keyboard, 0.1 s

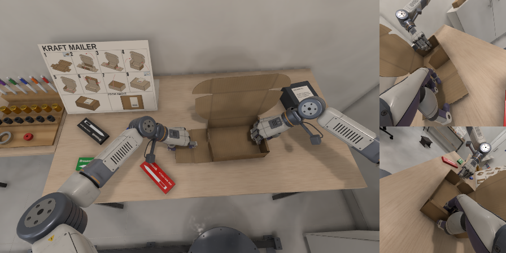R 283 696 300, 0 100 0, -99 0 -15, 5, tips 15 39 124, 21 58 125, 4 59 125, -12 61 121, -27 56 109. L -40 718 275, 10 100 0, -99 10 -9, 35, tips 15 -12 111, 16 -80 111, 6 -44 74, -10 -40 66, -21 -39 59. Base. Camera 728, -1 88 47, 100 2 0

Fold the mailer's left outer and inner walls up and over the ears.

R> x5 L> d3 r4 w1 x3
